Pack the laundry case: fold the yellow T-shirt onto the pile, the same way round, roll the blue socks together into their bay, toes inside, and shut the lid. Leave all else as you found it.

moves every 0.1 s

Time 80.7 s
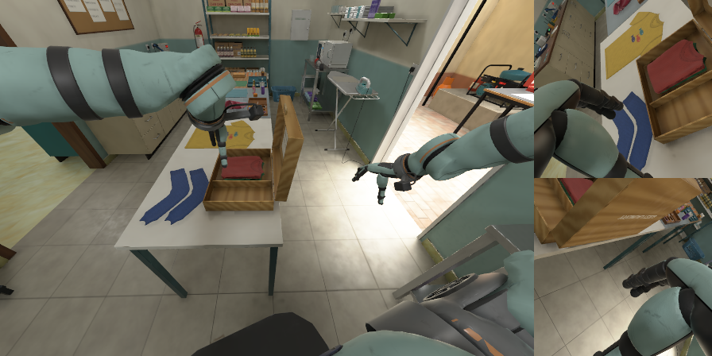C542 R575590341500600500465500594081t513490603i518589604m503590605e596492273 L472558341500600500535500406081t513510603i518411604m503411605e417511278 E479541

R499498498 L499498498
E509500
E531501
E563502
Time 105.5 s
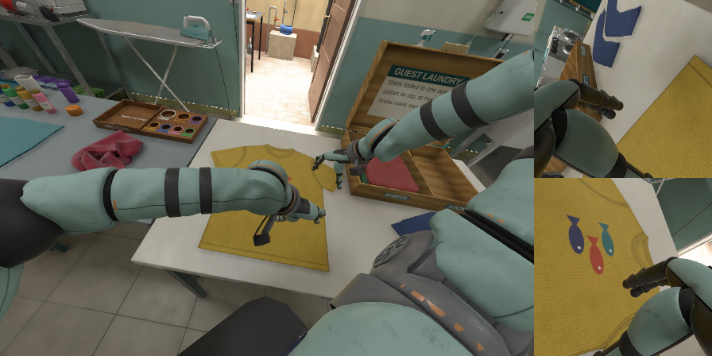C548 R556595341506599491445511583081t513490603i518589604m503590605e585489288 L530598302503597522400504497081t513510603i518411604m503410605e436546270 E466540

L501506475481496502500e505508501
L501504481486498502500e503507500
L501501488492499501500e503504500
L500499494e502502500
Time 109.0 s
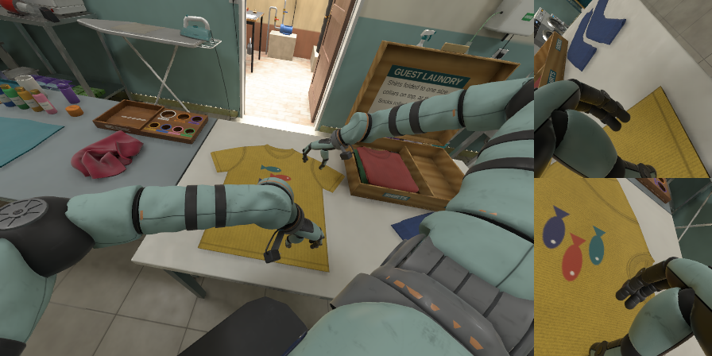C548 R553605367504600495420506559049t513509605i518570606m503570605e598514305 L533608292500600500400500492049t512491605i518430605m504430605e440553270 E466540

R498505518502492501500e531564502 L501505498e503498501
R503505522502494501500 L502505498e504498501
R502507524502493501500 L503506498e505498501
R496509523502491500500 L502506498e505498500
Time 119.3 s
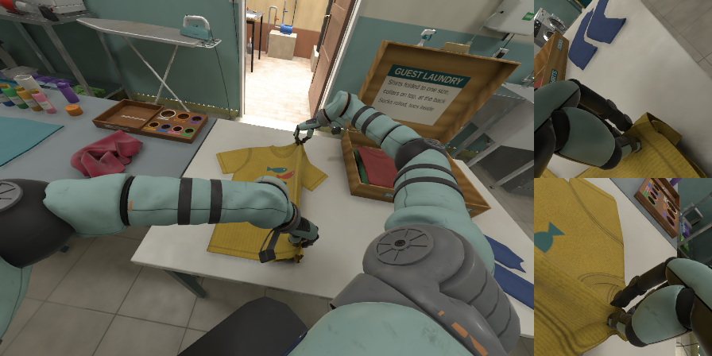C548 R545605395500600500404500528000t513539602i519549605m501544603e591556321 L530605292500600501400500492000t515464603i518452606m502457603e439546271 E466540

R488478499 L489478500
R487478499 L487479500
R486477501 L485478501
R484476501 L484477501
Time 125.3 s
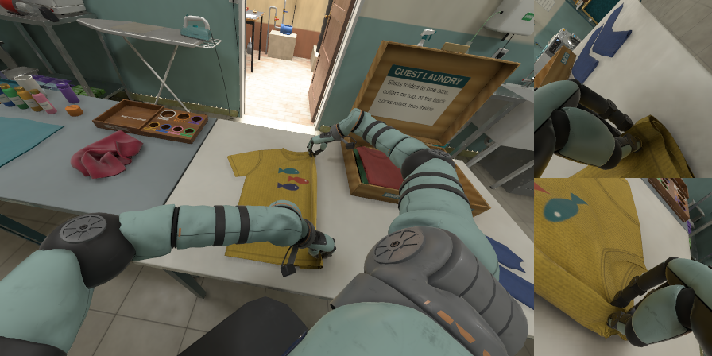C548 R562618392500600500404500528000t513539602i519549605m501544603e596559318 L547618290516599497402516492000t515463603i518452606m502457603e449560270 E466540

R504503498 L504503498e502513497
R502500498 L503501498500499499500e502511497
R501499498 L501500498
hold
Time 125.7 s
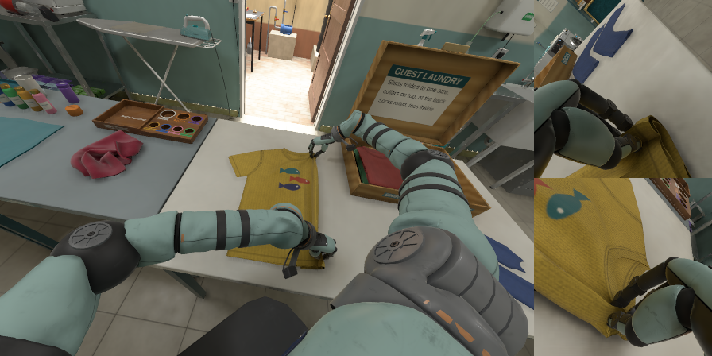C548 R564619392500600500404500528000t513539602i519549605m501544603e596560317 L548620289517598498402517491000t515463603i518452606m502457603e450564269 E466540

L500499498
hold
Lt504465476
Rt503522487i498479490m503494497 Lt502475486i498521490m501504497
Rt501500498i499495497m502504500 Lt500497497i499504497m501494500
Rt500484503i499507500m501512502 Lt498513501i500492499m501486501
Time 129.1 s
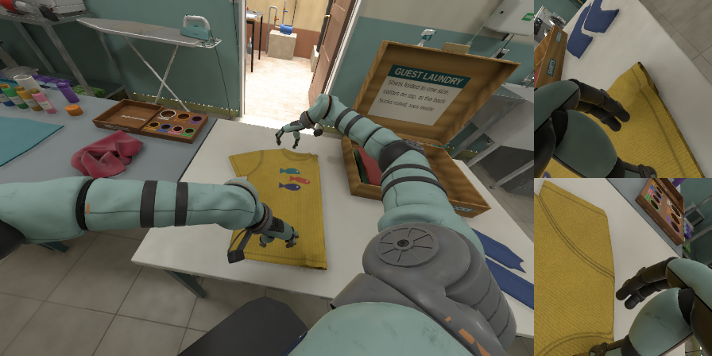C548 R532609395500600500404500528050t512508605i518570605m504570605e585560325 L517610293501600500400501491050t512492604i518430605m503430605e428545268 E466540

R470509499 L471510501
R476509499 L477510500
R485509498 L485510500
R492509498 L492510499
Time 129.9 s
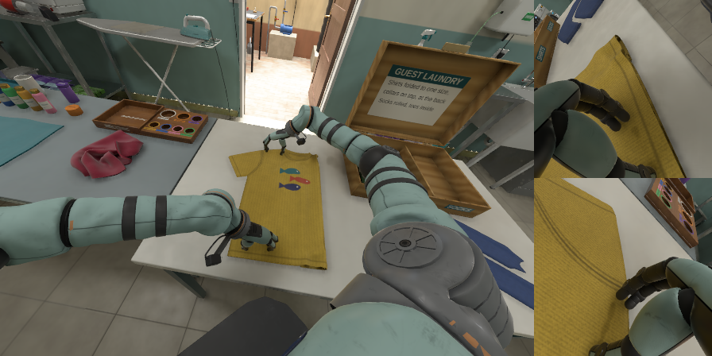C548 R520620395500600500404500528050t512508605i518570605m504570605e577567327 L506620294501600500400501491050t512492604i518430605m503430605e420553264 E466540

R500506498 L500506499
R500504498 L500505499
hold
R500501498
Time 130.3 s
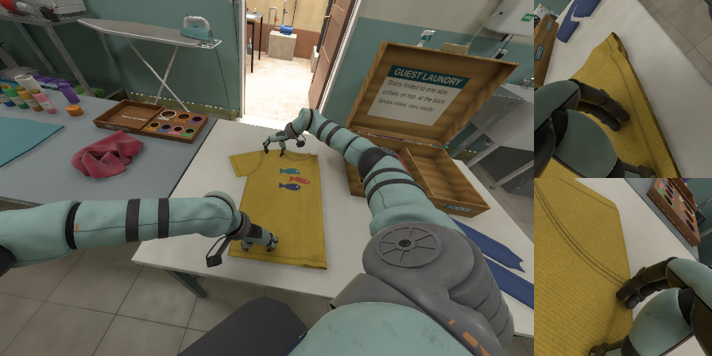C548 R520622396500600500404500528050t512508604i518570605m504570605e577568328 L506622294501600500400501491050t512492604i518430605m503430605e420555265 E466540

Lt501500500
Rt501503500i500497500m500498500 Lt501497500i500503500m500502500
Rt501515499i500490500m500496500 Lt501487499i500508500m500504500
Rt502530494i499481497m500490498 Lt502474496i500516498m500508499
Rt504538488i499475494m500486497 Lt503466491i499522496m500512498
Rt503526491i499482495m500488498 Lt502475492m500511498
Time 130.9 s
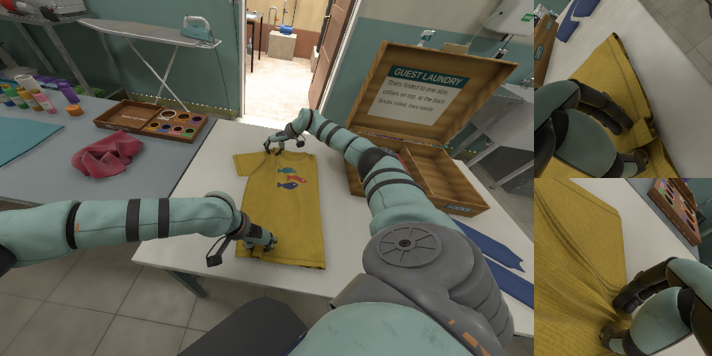C548 R520622396500600500404500528013t514532601i517554603m504561603e577568327 L506622294501600500400501491018t514471601i517443604m503438604e420555265 E466540

R500499499t501508498i500492499 Lt501491497i500509498m500508499
Rt499499502i500496500m500497501 Lt500501502i500502500m500503501
Rt499495503i501499501m500500502 Lt499506503i500499501m500500501
Rt499488504i501506502m500504502 Lt499513504i500494502m500496502
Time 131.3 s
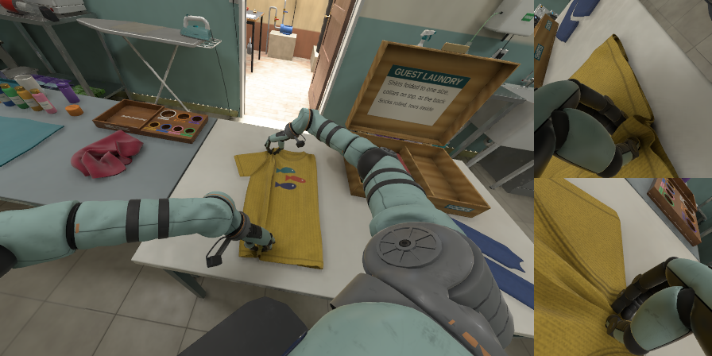C548 R520622396500600500404500528004t514536600i517550603m504555603e577568327 L506622294501600500400501491005t514464600i517449603m503445603e420555265 E466540

Rt499483504i501510502m500506502 Lt499517504i501490502m500494502
Rt499484503i500511502m500507502 Lt499516503i501490502
Rt499486502i500510501m500506501 Lt499513502i501491502m500495502
Rt499489501i500507501m500505501 Lt500510501i500493501m500496501
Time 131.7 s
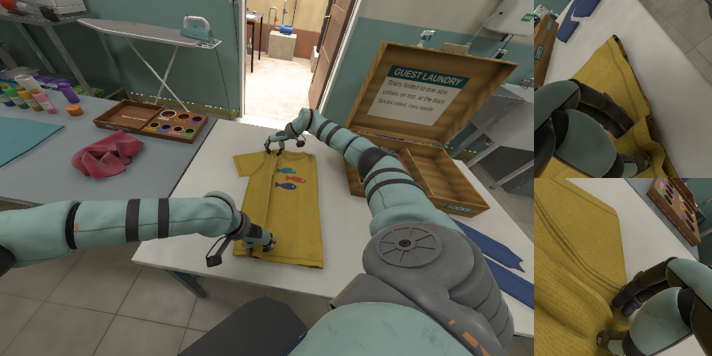C548 R520622396500600500404500528026t513521604i518559605m504560605e577568328 L506622294501600500400501491026t513479604i518441605m503440605e420555265 E466540

Rt499492500i500505500 Lt500508501i500494501m500496501
Rt500500501i500499500m500498500 Lt500499501i500501501m500501501
Rt501510499i500496500 Lt501484497i500509498m500504499
Rt502526493i499485497m500493498 Lt503468490i499519494m500510497
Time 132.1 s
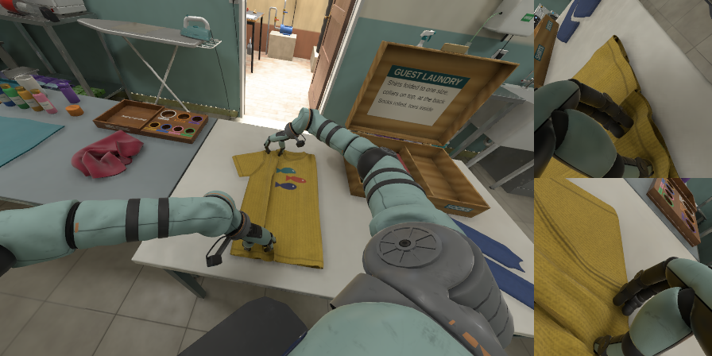C548 R520622396500600500404500528032t512517605i518561605m504561605e576568328 L506622294501600500400501491031t512483605i518440606m503440605e420555265 E466540

Rt504539483i499477492m500489496 Lt505458480i499527489m501515494
Rt504534483i499477491m500488496 Lt503474488i499517494m501511497
Rt502516493i500489496m500493498 Lt501488496i500509498m500505500
Ri500488496m500495499
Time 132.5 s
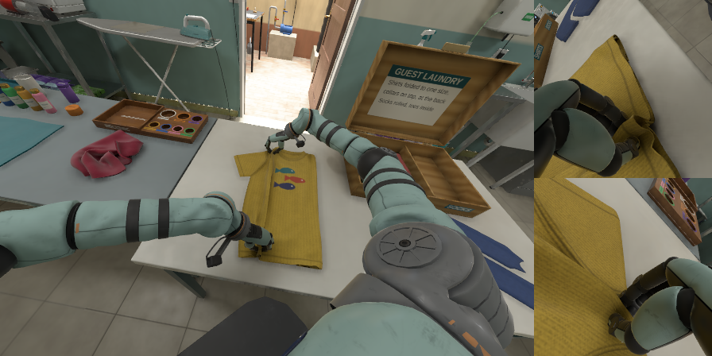C548 R520622395500600500404500528001t513538599i516550603m504552602e577568327 L506622294501600500400501491001t514464600i517450603m504449602e420555264 E466540

Rt502513495i501489497 Lt501491497i500509498
Rt504523487i500480492m500491497 Lt502482491i499516494m500507498
Rt503522487 Lt501484492i499514495
Rt504526484i499477489m501489496 Lt503474484i499521490m501510496
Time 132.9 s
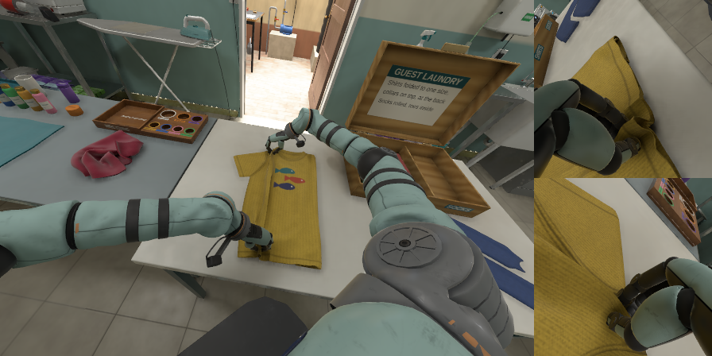C548 R520622396500600500404500528000t515538600i518551604m503551603e577568327 L506622294501600500400501491001t514464601i516450604m503451604e420555265 E466540

Rt504527482i498476488m501488495 Lt505471481i500523488m501511495
Lt505470481i499524488
Rt504528482i498475488m500488495 Lm500511495
Rt504528481i498475487 Lt504470480
Rt504529481m500488495 Lt504469480i498525487m500512495
Ri498474486m501487494 Lm501512494
Li498526486m501512494
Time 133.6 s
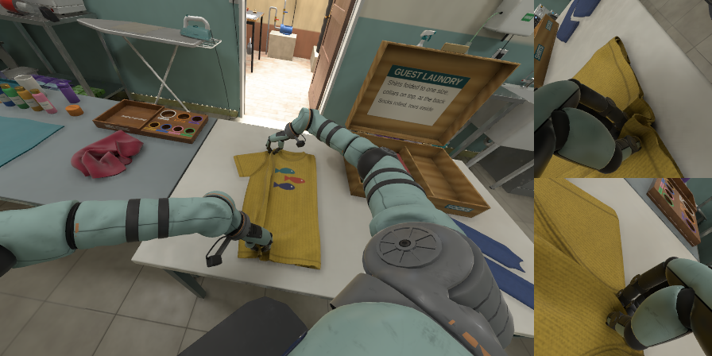C548 R520622396500600500404500528000t515539601i518551605m503550604e577568328 L506622294501600500400501491000t514464602i518451604m503452604e420555265 E466540

Rt504530480 Lt504468479m501512494
hold
R500498499 L500499499
R501494498 L501495499
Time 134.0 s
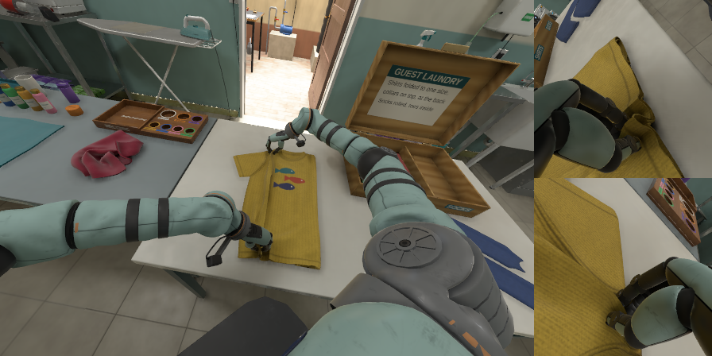C548 R520622396500600500404500528000t515539601i518551605m504550605e577568327 L506622294501600500400501491000t514463602i518450605m503452604e420555265 E466540

R502489498i498473486 L502490499i498527486
R503483498 L503485498m501512493e502488502
R505479497m500487493 L506481497
R508478497 L508479496t504467478i498527485m502513494
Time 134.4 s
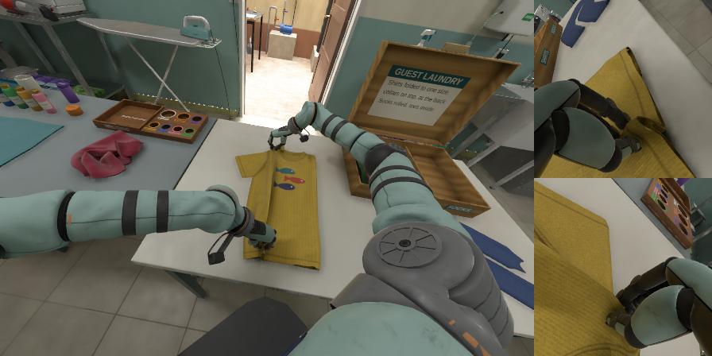C548 R522615395500600500404500528000t515539601i518551605m504549604e579565327 L508615294501600500400501491000t514464602i518451605m501453604e421550265 E466540

R509478497 L509479497m503512494
R509478497t504530479 L510479498
R511478497m501487493 L510479497500500499500i498528485m499513493
R512478497 L511479496500501497500
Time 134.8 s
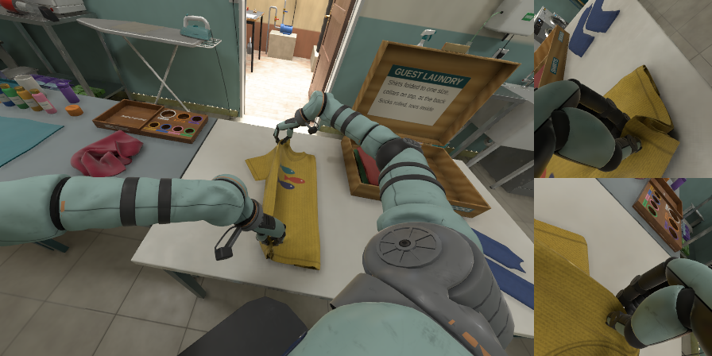C548 R527606394500600500404500528000t515539601i518551605m505549604e584559326 L513606293502600500400502492000t514464602i518451605m503453604e423544266 E466540

R514478496 L513479496499501495500
R516478496 L515478496499500494500t505466477i498528484
R518478496 L517479496499500494500
R520478495 L519479496499500494500
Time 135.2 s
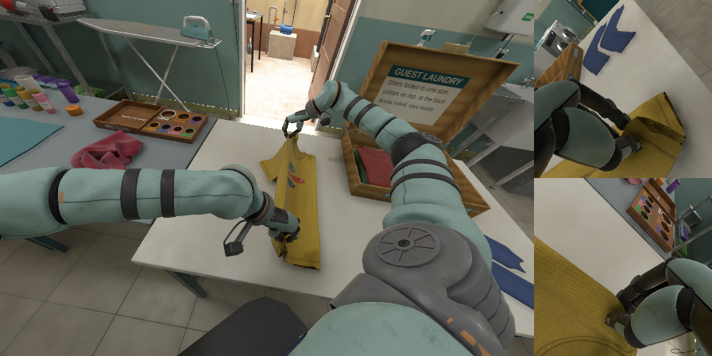C548 R535597393500600500404500528000t515539601i518551605m506549604e589554324 L520597292510599498401510492000t515464602i518451606m501455604e425542267 E466540

R522478495 L521479495499500494500i498529484
R523478495 L523479495499500494500
R525478495 L525478495500500494500
R527477495 L526478495500499494500e515494504
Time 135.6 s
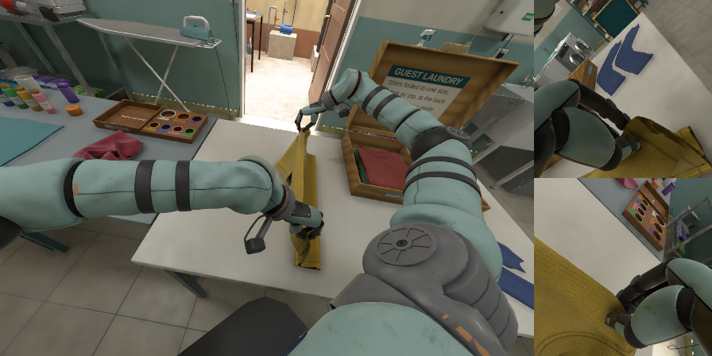C548 R545587392500600500404500528000t515539601i518551605m506549604e594547320 L531588290519598497402518492000t515463602i518450606m501455604e430541269 E466540

R528479494 L526479494499499494500e516494504
R527480494 L526480494499500494500t505466477e516496503
R523483495 L522483496500500495500e516500503
R518486495 L517487496500500496500e512501502
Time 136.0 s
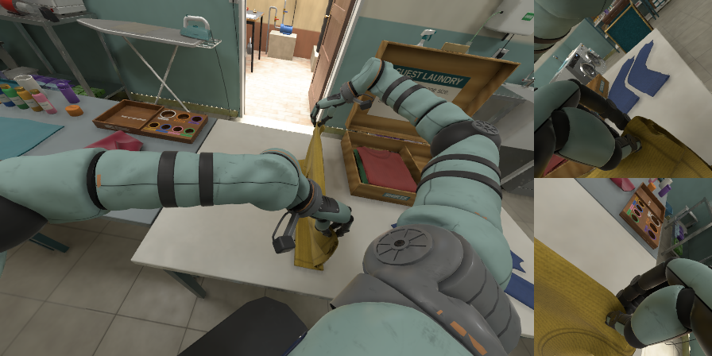C548 R555581390500600500404500528000t515539601i518551605m506549604e598541316 L541581289525597496404525491000t515463602i518450606m501455604e437538270 E466540

R510492496 L510491497500500497500m503512494
R503495498 Li498530483
R500498498 L500499498m502513493
hold
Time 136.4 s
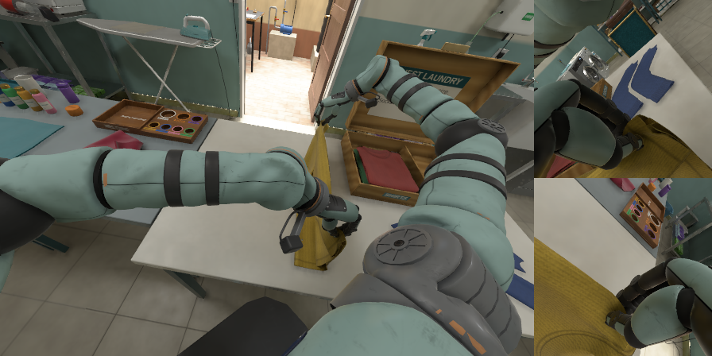C548 R558579390500600500404500528000t515539601i518551605m506549604e599540315 L544579288528596496404527491000t516463603i518450606m505455605e439537270 E466540

R500498498
Lt503466476
Lt503465476
hold
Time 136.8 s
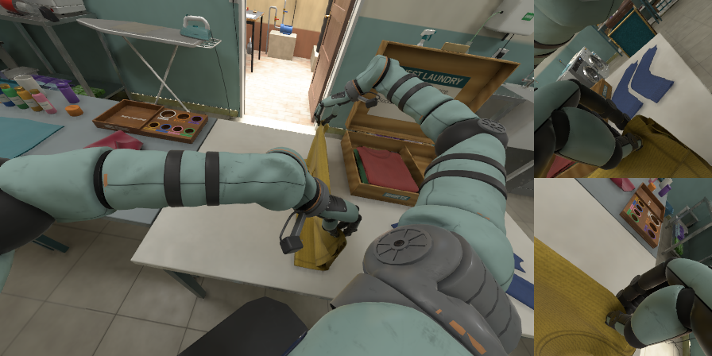C548 R558579390500600500404500528000t515539601i518551605m506549604e599539315 L544579288528596496404527491000t516463603i518450606m502457604e439537270 E466540

hold
hold
hold
hold
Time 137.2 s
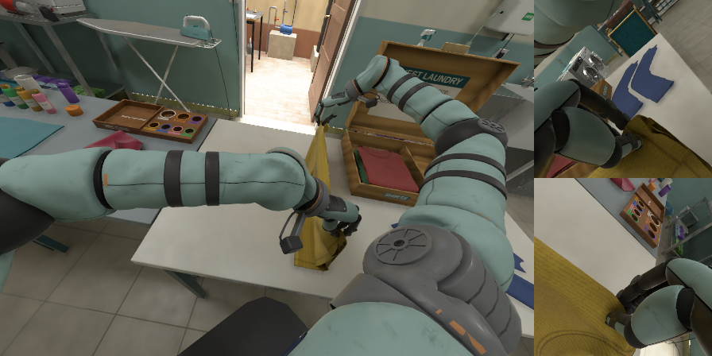C548 R558579390500600500404500528000t515539601i518551605m506549604e599540315 L544579288528596496404527491000t516463603i518450606m502457604e439538270 E466540

hold
R497499498 L497500499500500501500
R493501499 L493502499
R489504500 L489504499501500502500
R487505500 L487505500501500503500
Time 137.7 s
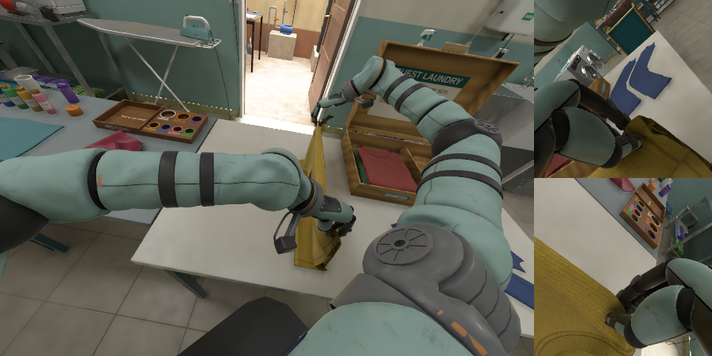C548 R556580390500600500404500528000t515539601i518551605m506549604e598541316 L542580289527596496404526491000t516463603i518450606m502457604e437538270 E466540

R485506500 L486506501500500504500
R485508500 L485508500500500504500
R486509500 L486509500501500504500
R485509500 L486510500501500504500
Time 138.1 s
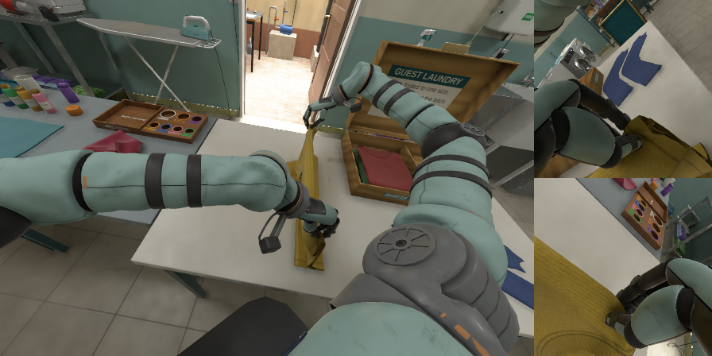C548 R549584391500600499404500528000t515539601i518551605m506549604e596544318 L535585290520598497402520492000t516463603i518450606m502457604e434538269 E466540

R485509500 L486510500
R486510500 L486511500500500501500
R486512500 L486513500
R486514500 L486514501
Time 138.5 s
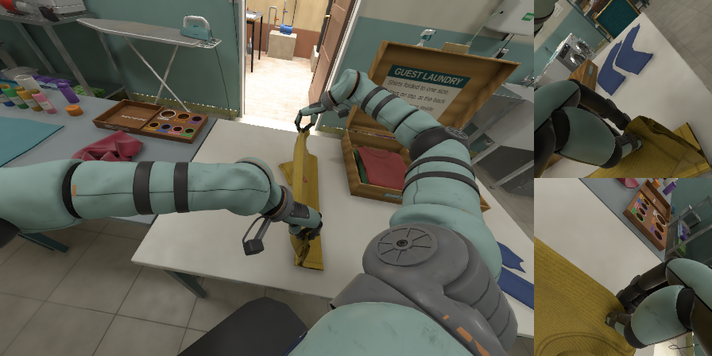C548 R543590392500600499404500528000t515539601i518551605m506549604e594548321 L528591291518598497402518492000t516463603i518450606m502457604e429541268 E466540

R486515500 L486516501
R487516500 L486517500500500499500
R487516500 L486517500
R487516500 L487517500
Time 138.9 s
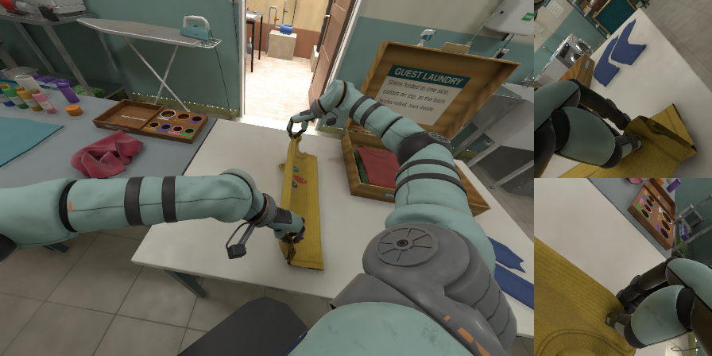C548 R537598393500600499404500528000t515539601i518551605m506549605e590553323 L522599291519598497402519492000t516463603i518450606m502457604e424549267 E466540

R487516500 L488516500
R488516500 L488516500500500499500
R490515500 L489516500e492514495
R490515500 L489515500
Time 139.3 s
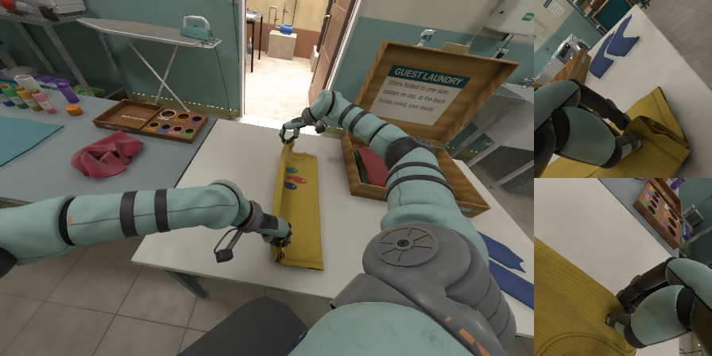C548 R532606394500600500404500528000t516539601i518551605m506549605e587558324 L517607292520598497402520492000t516463603i518450606m502457604e420555264 E466540

R490513500 L490513500
R491511500501500500500 L491512500
R492510499 L492511499
R493510499 L493510499
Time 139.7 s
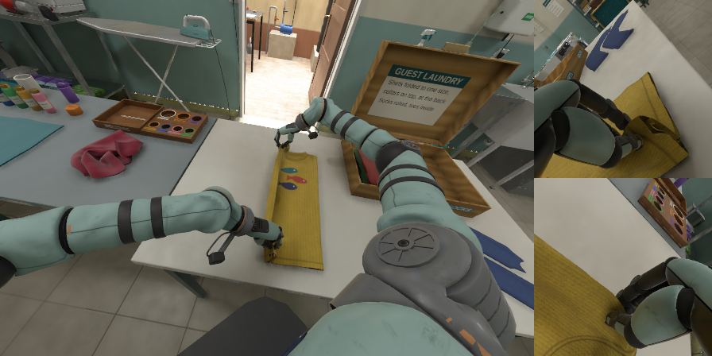C548 R528612394500600500404500528000t516539601i518551605m506549605e584561325 L514612293520598497402520492000t516463603i518450606m502457604e418560262 E466540

R493509499 L493509499
R494508499 L494509499500499499500
R494507499 L495507500
R495506499 L495506499500500500500
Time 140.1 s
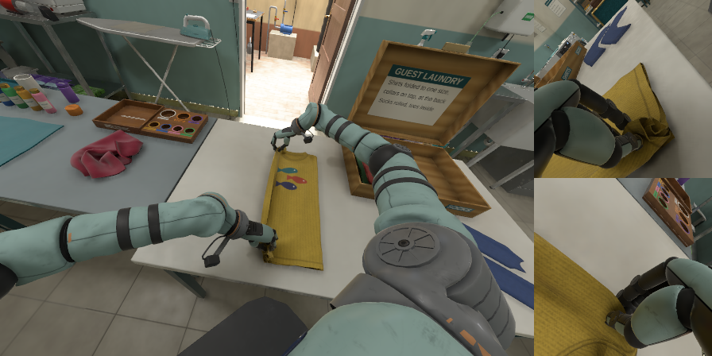C548 R525617394500600500404500528000t516539601i518551605m506549605e581564326 L511617293521598497403521491000t516463603i518450606m502457604e416564260 E466540

R497504499 L496504499
R498502499 L498502499
R499500499 L499501499
hold
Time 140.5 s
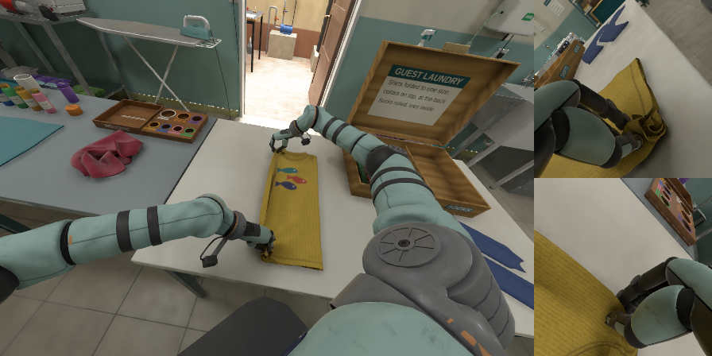C548 R524619395500600500404500528000t516539601i518551605m506549605e580565326 L509619293521598497403521491000t516463603i518450606m502457604e416565260 E466540

R500498498
L500498498
hold
hold
R498496499500500499500 L498497499500500499500
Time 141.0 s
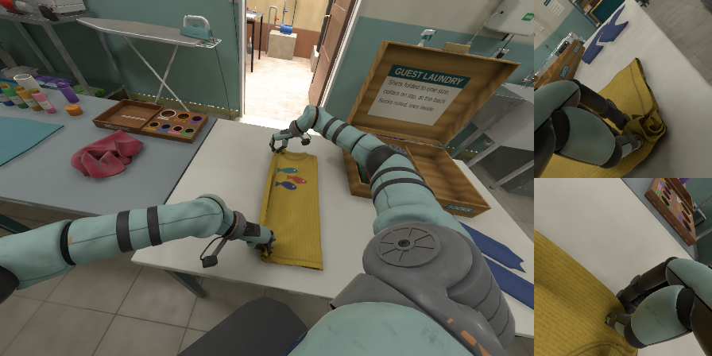C548 R524619395500600500404500528000t516539601i518551605m506549605e580565326 L509619293521598497403521491000t516463603i518450606m502457604e416565260 E466540

R496494499501500498500 L496495499500500497500
R493493499502500496500 L493494499499500495500
R492492499502500495500 L491494500499500494500
R490493499502500495500 L490494500499500493500
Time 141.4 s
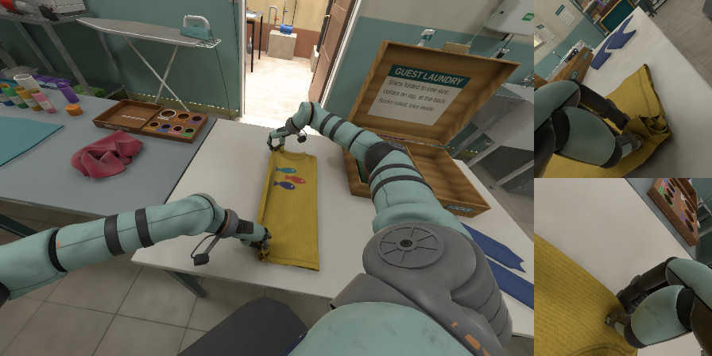C548 R522617395505600502404505528000t516539601i518551605m506549605e579564327 L507617294527596496404527491000t516463603i518450606m502457604e412569257 E466540

R490495499502500494500 L490495500499500493500
R490496499501500494500 L490498500499500493500
R490498500501499494500 L491500500499500493500
R490500500502499493500 L491501500499500493500
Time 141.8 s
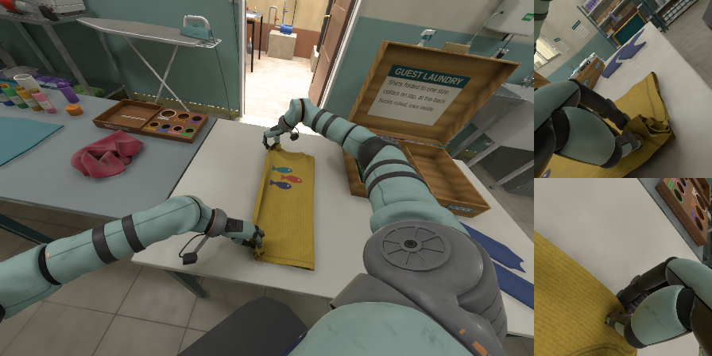C548 R518616396514599504405513528000t516539601i518551605m506549605e575562329 L503616294538592494408537491000t516462603i518450606m502457604e409576251 E466540

R490501499502500493500 L490502500500500493500
R491502499501500494500 L491503500500500493500
R492503499501500495500 L492505499499500494500
R494504499501500495500 L494505499499499495500
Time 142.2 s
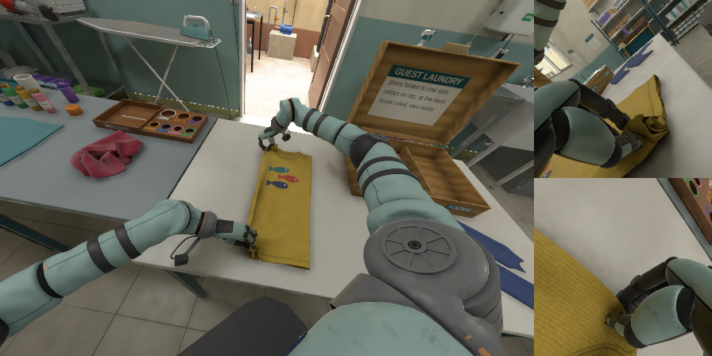C548 R514618396524597506406521528000t515539601i518551605m506549604e570562331 L499618295547588493412546490000t516462603i518450606m502457604e408583246 E466540

R495502500501500496500 L496503499500499497500
L497501499500500499500i498531482
hold
hold
hold
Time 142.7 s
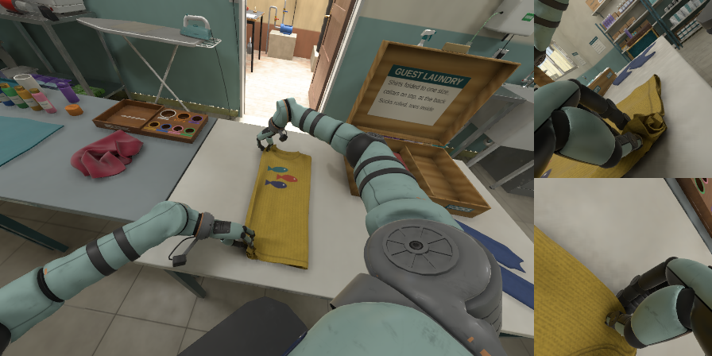C548 R513619396527596506407524528000t515539601i518551605m506549604e567562332 L498619295550587493413549490000t516462603i518450606m502456604e408585244 E466540

R500498498
Rt503530480 Lt503466477i498531483
Rt501521488i499480491m498491496 Lt501476486i498523489m502506496
Rt499500499i499495498m498500499 Lt498497497i499507496m501496499
Rt498484503i501505500m498507501 Lt497514502i500495499m501488501
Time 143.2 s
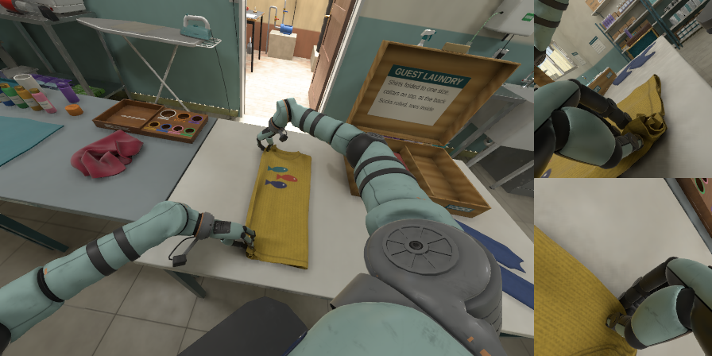C548 R513619396527596506407524528000t514538602i515551605m505550605e568562332 L498619295550587493413549490000t516463603i519450606m502455604e408585245 E466540

Rt498481503i502507500m499509501 Lt496516502i499493499m501488501
Rt498481503i502509501m499508501 Lt496517502i500492500m502489502
Rt499491501i501504500m499504500 Lt498508501i500496500m501496501
Rt500498500m500501500 Lt500502500
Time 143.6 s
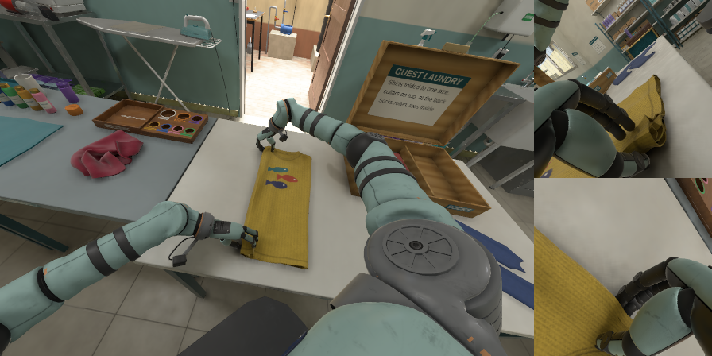C548 R513619396527596506407524528027t512519605i518558605m503558605e568562332 L498620295550587493413549490024t512479605i518443605m504442605e408585244 E466540

Rt501500500i500501500m500501500 Lt500501500i500499500m500499500
R498495499t500496500i500505500m500505500 L499496499t500505500i500494500m500494500
R497491499t500496500 L498493499
R497487498 L497490499m500496500
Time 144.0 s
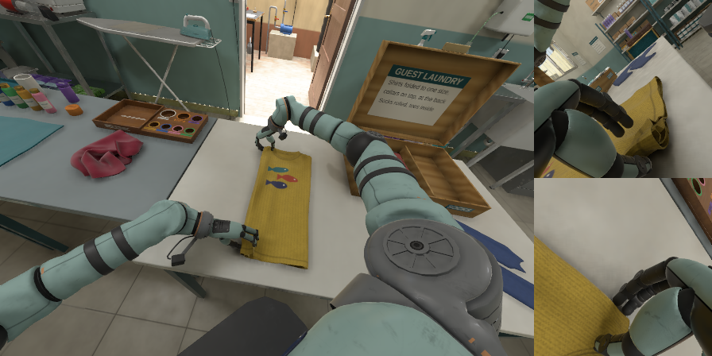C548 R512617397527596506407524528033t512516605i518562605m503563605e567561332 L498618295550587493413549490033t512483605i518438605m504437606e408584245 E466540

R498484498 L496488499i500499500m500499500
R500482498500502503500t500494500i500506500m500506500 L494486500500498503500t501506500i500495500m500495500
R502480497499504506500t500492500i500508500m500507500 L493484501499496506500t501508500i500492500m500492500e490476507
R505480494499506507500 L493483503499495508500i500493500
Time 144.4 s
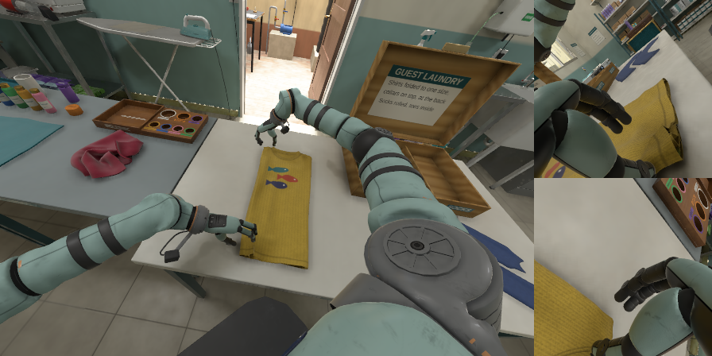C548 R512610396522597505407519532045t512511605i518568605m503568605e570558332 L495612296544590494411543486045t513489605i518432605m504432606e404578246 E466540

R507480491499507508500 L492482506499494510500
R510480488499507509500 L491482508499494510500t500502500
R513481486499507509500m500501500 L490481509500494510500
R515482484498506509500 L489482510499494510500
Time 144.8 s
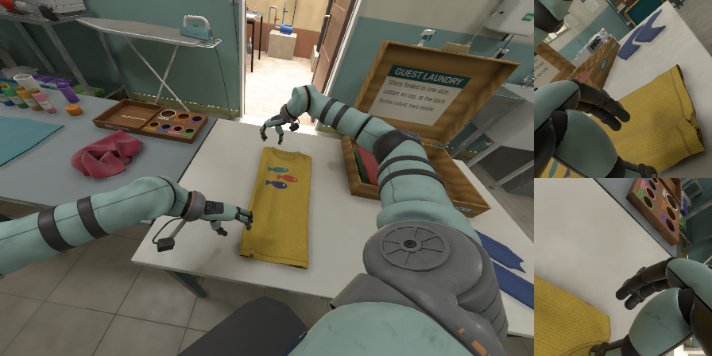C548 R517602391509600502409507542050t512508605i518571605m503570605e581556328 L490605300530595497407529476050t513492605i518430605m504429606e401563250 E466540

R515482484498506508500 L490483511499495509500
R512486486499505506500 L491486510500496507500
R509490489499503505500 L493489507500497505500
R505493493 L496493503
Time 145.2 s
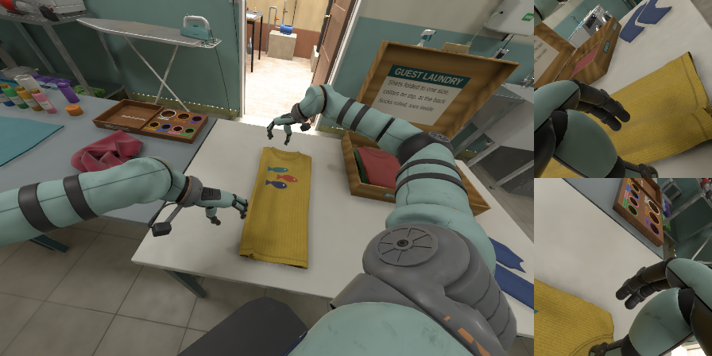C548 R521597386500600500412500547050t512508605i518571605m503571605e591552322 L486600305521598497406519471050t513492605i518430605m504429606e401552253 E466540

hold
hold
hold
hold
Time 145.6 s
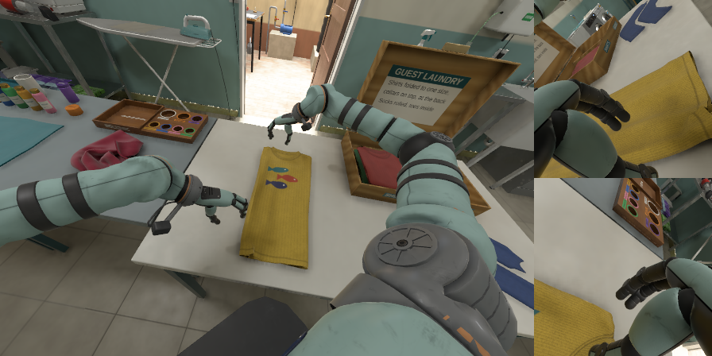C548 R521597386500600500412500547050t512508605i518571605m503571605e592552322 L486600305521598497406519471050t513492605i518430605m504429606e401552253 E466540

R497497497501499502500
R491494495502497506500
R485491492502495510500
R480486491504494515500
